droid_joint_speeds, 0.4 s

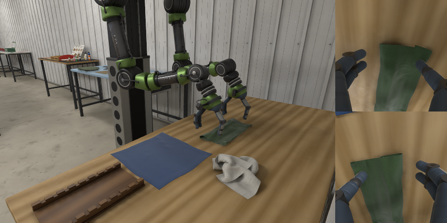R joints -17 5 98 -12 -67 -162, 543 -97 908, -3 0 -100, -100 0 3, 87, tips 0 -53 145, 12 52 147, -12 52 147. L joints -13 4 100 -12 -66 -162, 542 134 908, -2 0 -100, 100 7 -2, 88, tips 0 53 145, 12 -52 147, -12 -52 147. Torso joints 718. Base. Camera 980 -808 1279, -65 68 -34, 73 69 -1

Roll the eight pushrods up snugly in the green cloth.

[0.00, -0.02, 0.01, 0.00, 0.02, 0.00, 0.30, 0.000, 0.000, 0.000, 0.000, 0.000, 0.000, 0.000, 0.000, 0.000, 0.00, 0.00, 0.00, 0.00, 0.00, 0.00, 0.30, 0.000, 0.000, 0.000, 0.000, 0.000, 0.000, 0.000, 0.000, 0.000, 0.000, 0.000, 0.000, 0.000]
